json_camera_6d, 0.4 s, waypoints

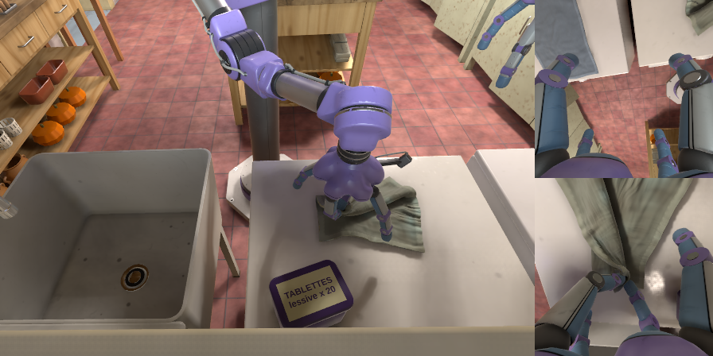R 164 69 689, 4 63 77, -62 62 -47, 1, tips 0 -10 178, 116 0 177, 2 10 178, -115 0 177. L 571 -257 639, 19 65 74, -82 52 -25, 195, tips 0 110 179, 110 0 179, 0 -110 179, -110 0 179. Camera 643, -4 -63 -77
{"right": {"position": [0.164, 0.069, 0.689], "rotation": [0.781, 0.462, -0.420, -0.623, 0.622, -0.474], "gripper": 0.001, "thumb": [0.000, -0.010, 0.178], "index": [0.116, 0.000, 0.177], "middle": [0.002, 0.010, 0.178], "ring": [-0.115, 0.000, 0.177]}, "left": {"position": [0.571, -0.257, 0.639], "rotation": [0.544, 0.559, -0.625, -0.818, 0.519, -0.248], "gripper": 0.195, "thumb": [0.000, 0.110, 0.179], "index": [0.110, 0.000, 0.179], "middle": [0.000, -0.110, 0.179], "ring": [-0.110, 0.000, 0.179]}}

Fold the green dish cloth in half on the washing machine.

{"right": {"position": [0.161, 0.098, 0.699], "rotation": [0.619, 0.589, -0.519, -0.784, 0.499, -0.369], "gripper": 0.000, "thumb": [0.000, 0.003, 0.170], "index": [0.116, 0.000, 0.177], "middle": [0.000, -0.010, 0.165], "ring": [-0.116, 0.000, 0.177]}, "left": {"position": [0.571, -0.257, 0.639], "rotation": [0.544, 0.560, -0.625, -0.818, 0.518, -0.248], "gripper": 0.195, "thumb": [0.000, 0.110, 0.179], "index": [0.110, 0.000, 0.179], "middle": [0.000, -0.110, 0.179], "ring": [-0.110, 0.000, 0.179]}}
